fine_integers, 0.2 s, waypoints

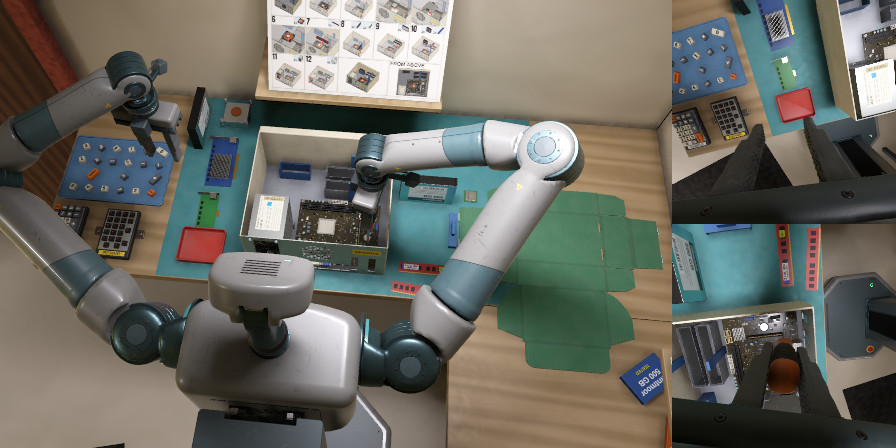R 452 -149 1079, -1 0 -100, -97 26 1, 29. L 500 318 1218, 0 0 -100, -12 -99 0, 50. Base. Camera -240 -151 2401, 45 5 -89, 9 -100 -1
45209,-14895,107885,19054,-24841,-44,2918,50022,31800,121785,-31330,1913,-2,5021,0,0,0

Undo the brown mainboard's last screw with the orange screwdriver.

44643,-15476,107106,4871,-30998,71,2021,49989,31778,121796,-31408,1886,-40,5022,78,-5,1
